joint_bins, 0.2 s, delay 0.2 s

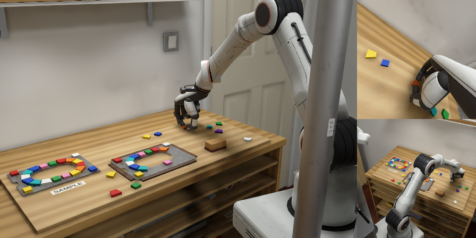R joints -3 33 94 13 19 -28, 764 76 13, 0 0 -100, 98 20 0, 6, tips 24 47 154, 25 87 156, 9 63 90, -14 59 81, -31 59 73. Torso joints 447. Base. Camera -536 608 550, 88 -34 -33, -36 -93 -1

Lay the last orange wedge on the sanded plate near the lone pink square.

126 113 147 162 131 79 0 128 128 128 128 128 128 128 128 128 128 128 128 128 128 128 128 128 128 128
